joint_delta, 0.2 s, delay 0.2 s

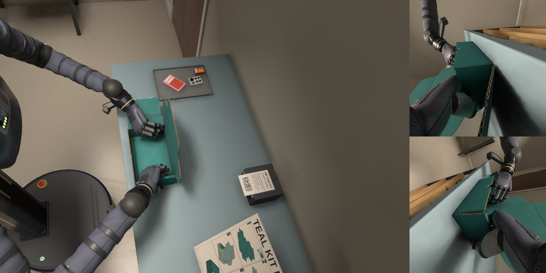R joints 17 46 -40 109 61 -41 -68, 502 -152 885, 59 4 -81, 0 100 4, 18, tips 15 35 123, 21 70 125, 4 68 125, -12 67 121, -28 66 109. L joints 13 31 -40 106 49 -30 -84, 523 53 894, 82 -15 -56, 14 99 -6, 0, tips 15 -39 124, 21 -52 125, 4 -51 125, -12 -51 121, -27 -50 109. Torso joints 778. Camera 429 -511 1873, 24 45 -86, 96 -25 14

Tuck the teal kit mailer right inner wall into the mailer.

R501498499497496499501482t503525489i499481495m501491497r500496499l500499500 L501504496498508509492500t501475489i499519490m500506496r501504498l500500500
